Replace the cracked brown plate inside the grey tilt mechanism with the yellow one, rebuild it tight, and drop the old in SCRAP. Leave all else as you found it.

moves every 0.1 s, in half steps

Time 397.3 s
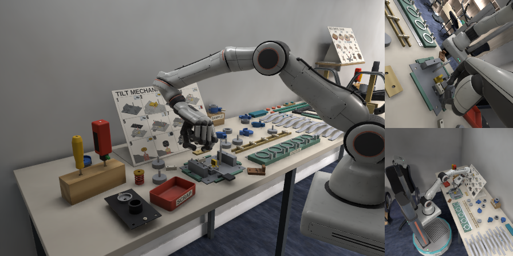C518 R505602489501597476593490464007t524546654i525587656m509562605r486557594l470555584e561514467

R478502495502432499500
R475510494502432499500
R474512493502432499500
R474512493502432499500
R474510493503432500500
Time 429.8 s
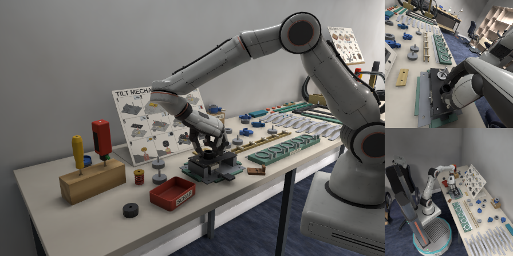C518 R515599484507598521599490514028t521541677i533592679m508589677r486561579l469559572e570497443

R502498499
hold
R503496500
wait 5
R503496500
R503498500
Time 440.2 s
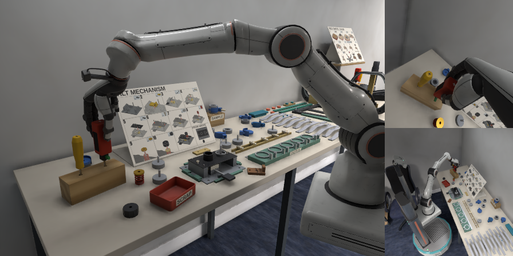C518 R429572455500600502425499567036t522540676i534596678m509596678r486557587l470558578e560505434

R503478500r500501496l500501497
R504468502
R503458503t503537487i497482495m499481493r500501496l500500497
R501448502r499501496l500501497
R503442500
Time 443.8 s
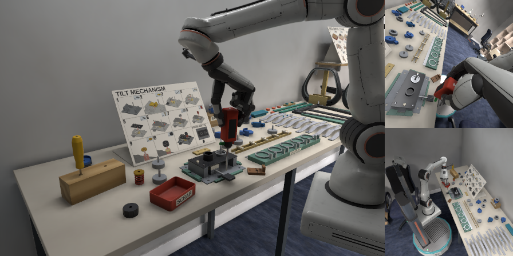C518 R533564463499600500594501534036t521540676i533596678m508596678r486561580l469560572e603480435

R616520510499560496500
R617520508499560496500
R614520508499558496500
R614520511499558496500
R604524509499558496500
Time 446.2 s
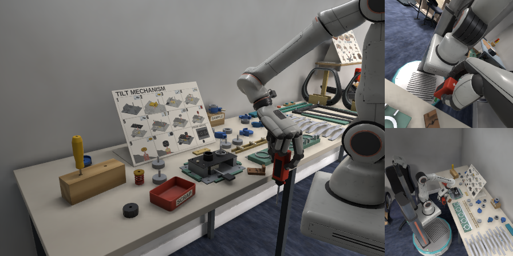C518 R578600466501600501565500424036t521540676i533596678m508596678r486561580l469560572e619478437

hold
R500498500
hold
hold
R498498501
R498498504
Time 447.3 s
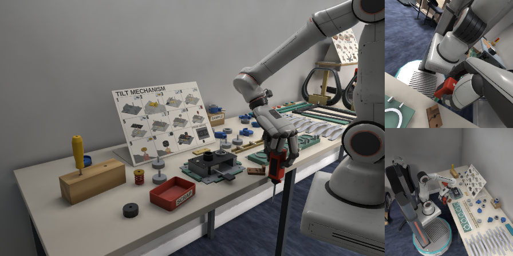C518 R575600469501600501565500424036t521540676i533596678m508596678r486561580l469560572e616478439

R492496512
R493496511
R497498505
hold
hold
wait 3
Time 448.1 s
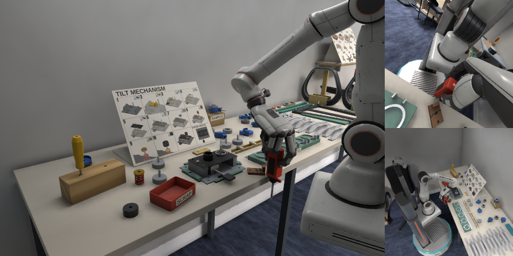C518 R573600471501600501565500424036t521540676i533596678m508596678r486561580l469560572e614478441

R502492499
R505486496
R507472492501494502500
R510454490500486500500
R508432491500476500500
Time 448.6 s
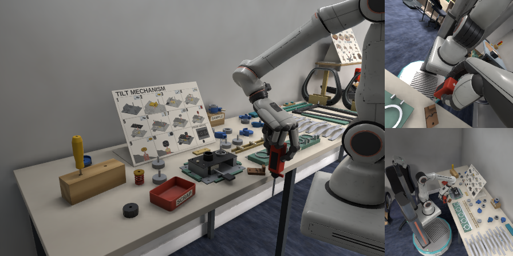C518 R575593469500600502571501429036t521540676i533596678m508596678r486561580l469560572e618478437

R505416493500466500500
R500404497499458498500
R492402499500452497500
R473416501500450497500
R454434504500452497500
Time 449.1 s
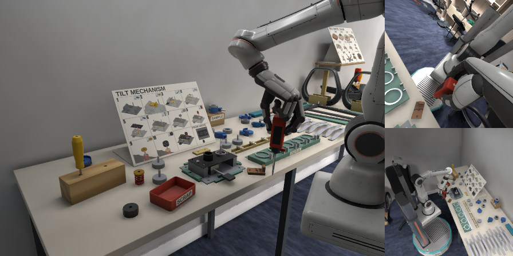C518 R571569469499600501593502464036t521540676i533596678m508596678r486561580l469560572e628477431

R429454508500452497500
R408470510500450497500
R398482510502450499500
R396484511503448500500
R396484511501448502500
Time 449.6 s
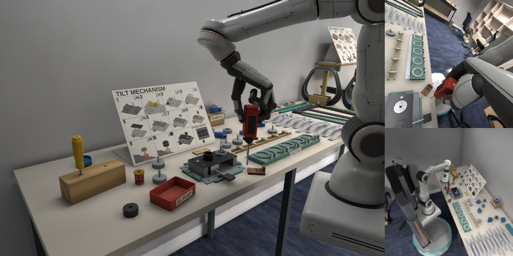C518 R546562472500600502599499511036t521540676i533596678m508596678r486561580l469560572e613478436

R394484511500450503500
R395484513500450503500
R398482513501450504500
R396482511501450504500
R404484511501452504500
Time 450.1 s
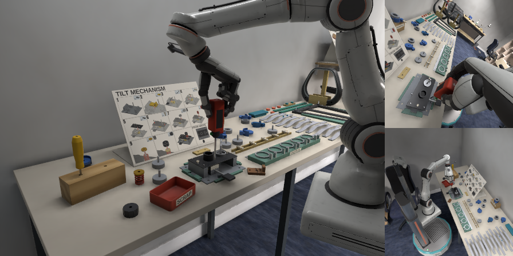C518 R518558475500600501584499554036t521540676i533596678m508596678r486561580l469560572e595482437

R419490511501460504500
R439492508501470504500
R465496505501482504500
R485498504501490504500
R497498503
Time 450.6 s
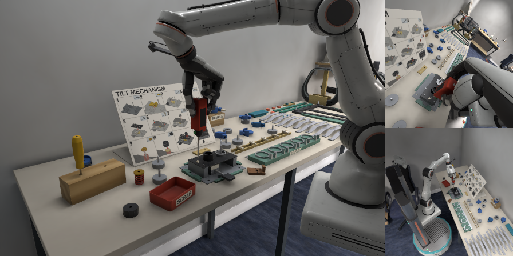C518 R506558476499600501571500570036t521540676i533596678m508596678r486561580l469560572e588485437

hold
R501496502501500502500
hold
hold
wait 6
R506496501
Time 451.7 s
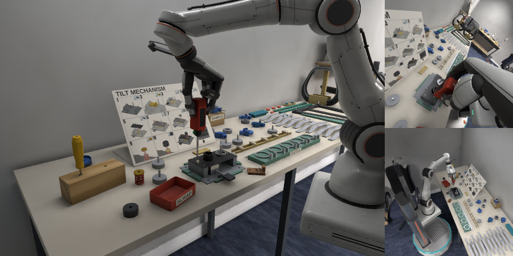C518 R505558476499600501571500570036t521540676i533596678m508596678r486561580l469560572e588485437

hold
hold
hold
R506500501
R506502501
R507506502
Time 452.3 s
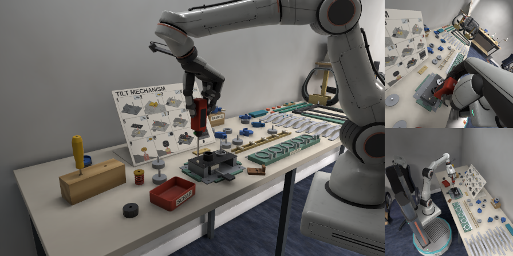C518 R506558476499600501571500570036t521540676i533596678m508596678r486561580l469560572e589485437

R506510501
R506510501
R503508500
R503508500
R503510500
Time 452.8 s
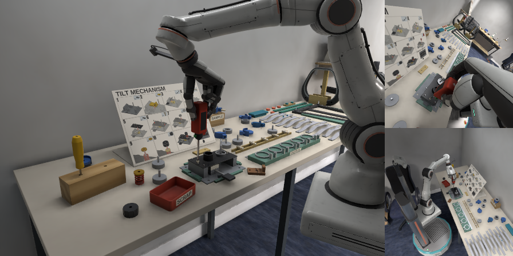C518 R506561476498600501571500570036t521540676i533596678m508596678r486561580l469560572e589485437

R503514500
R503516500
hold
R503516500
Rt505537487i498482495
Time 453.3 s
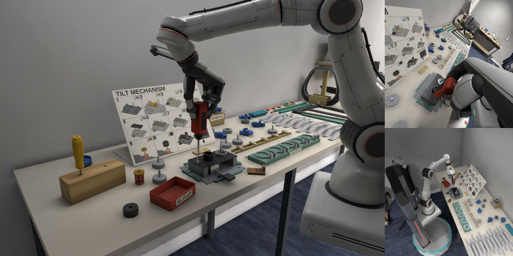C518 R506561477498600502571500570036t520540676i533596678m508596678r486561580l469560572e589485437

R504518499
hold
hold
hold
R502518499
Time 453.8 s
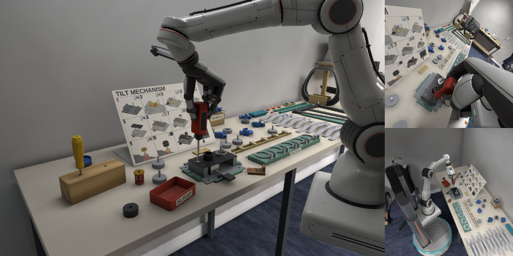C518 R506562477498600502571500570036t521540676i533596678m508596678r486561580l469560572e589485437

hold
hold
hold
R503518500
hold
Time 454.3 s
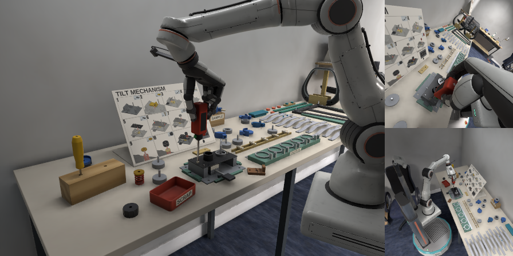C518 R506562477498600502571500570036t521540676i533596678m508596678r486561580l469560572e589485437

hold
hold
hold
R502518499
hold
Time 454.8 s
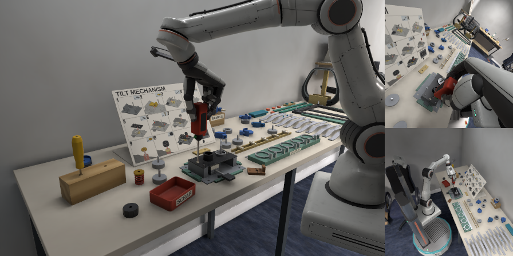C518 R506562477498600502571500570036t521540676i533596678m508596678r486561580l469560572e589485437

hold
hold
hold
hold
hold
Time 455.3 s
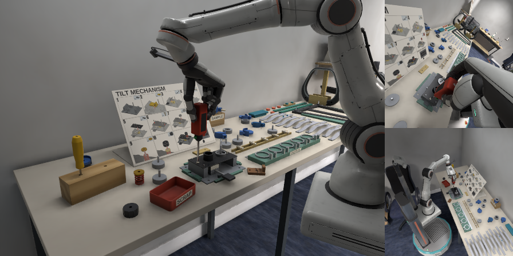C518 R506562477498600502571500570035t517540676i533595677m509597678r486561580l469560572e589485437

hold
Rt514537487i498486496m499478492
R506514498
Rt519538487m498477492
hold
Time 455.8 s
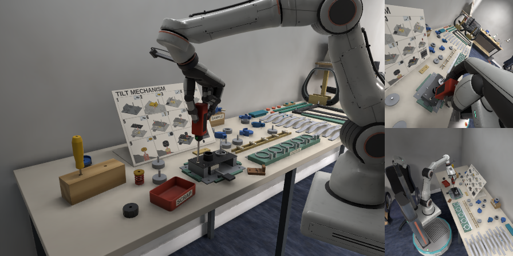C518 R506563477498600502570500571035t511539675i533592677m510598678r486561580l469560572e589485437

Rt520538487
R503510497
R503508497t521539487
R504502499497502500500
R504496499497500500500t523539486
R503492500500498500500
R503488500500494500500
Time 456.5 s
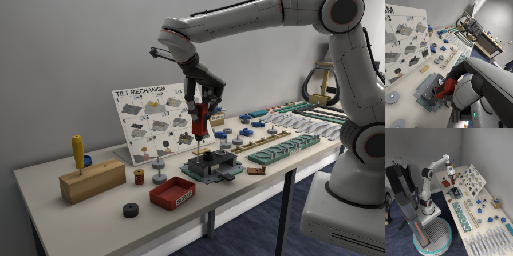C518 R506562476499600501567500574035t514539676i533593677m510598678r486561580l469560572e590484436

R503482500t522540486
R503476500500502500500
R503474500t509538487i498485495m498479492
R503472500
hold
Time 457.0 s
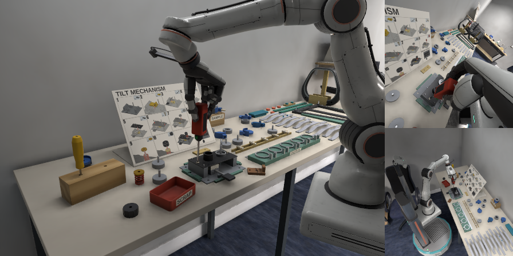C518 R506562476499600501564500577036t516540676i534594678m510599679r486561580l469560572e591484436

R504474502500504503500
hold
hold
hold
R504476502500496500500
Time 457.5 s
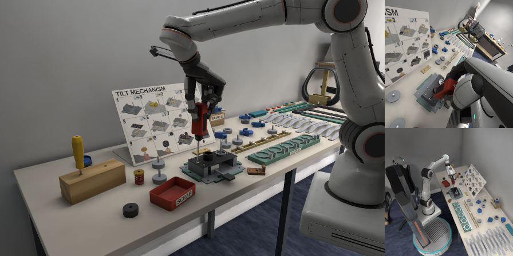C518 R506561476498600501564500577036t515540676i534594678m509599679r486561580l469560572e592484436

R504476502500490500500
R504480499499488498500
R504506499497490497500t505537487i498483495m499480492
R503506500499494498500
hold
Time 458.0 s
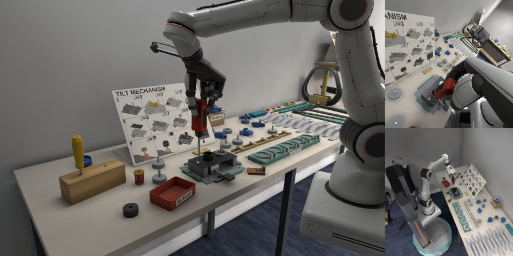C518 R506558477498600501557500582036t519539676i534595677m509597678r486561580l469560572e594483436

Rt503537487
hold
hold
hold
R503490500500498500500
R505482503
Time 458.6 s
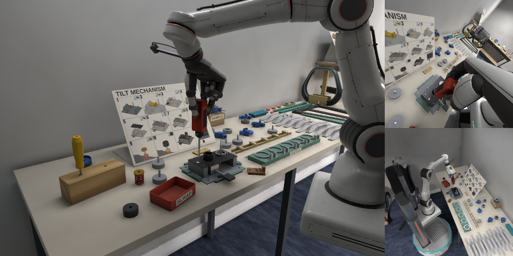C518 R506558476499600501557500582036t518540676i533595677m509597679r486561580l469560572e594483436

R513470510500496500500
R522462518500492500500t503537487
R538450531500486500500
R552444543500484500500
R565442553501484502500
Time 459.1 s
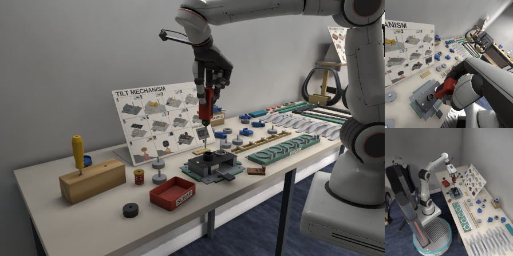C518 R514548483499600500549500587036t518540676i533595677m509598679r486561580l469560572e604480436

R572446558501482502500
R573452559500482500500
R568460556500482500500
R555484546502482499500t502537487m500480493
R543510535503482500500
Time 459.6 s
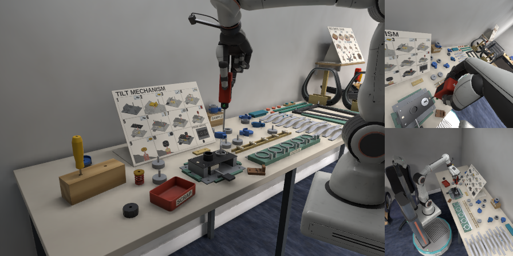C518 R531538497498600499533502594036t517540676i533595677m509598679r486561580l469560572e624477433

R528544521503484500500
R514566512502486499500
R504570502502488499500
R502562499501490502500
R502540499501494502500
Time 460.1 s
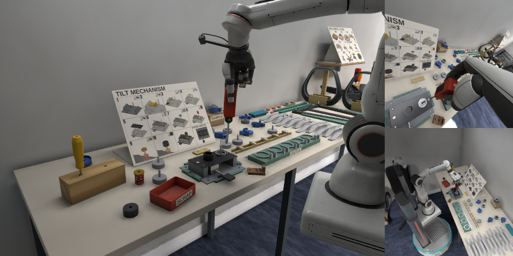C518 R535554500498600499520501598035t515540676i534595677m510598679r486561580l469560572e630477431

R502522499
R500508500500498500500
hold
hold
hold
Rt506536488m498479492
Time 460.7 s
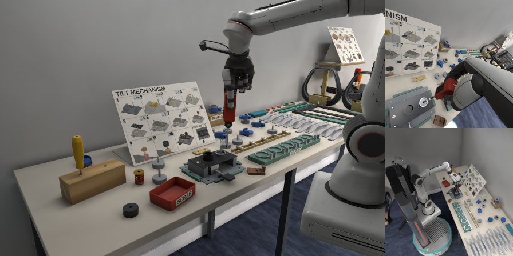C518 R535557500498600499518501598035t515540676i534595677m510598679r486561580l469560572e630477430

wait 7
R500498500
hold
hold
hold
R503500500
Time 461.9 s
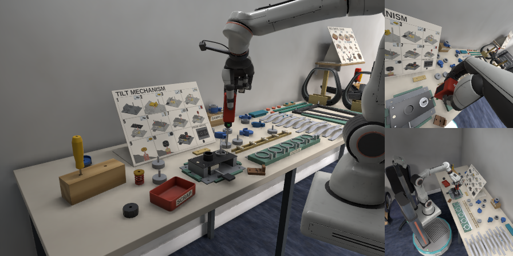C518 R535558500498600499518501598035t516540676i534595677m509598679r486561580l469560572e630477431

R504504502
R504508502
R501510502
R501510502
R503510500
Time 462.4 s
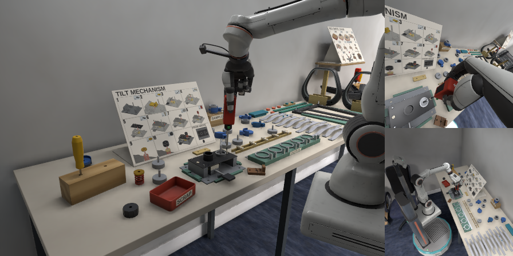C518 R535560501498600499518501598035t516540676i534595677m509598679r486561580l469560572e629477431

R503510500
R502512499
R502516499
R502518499
hold
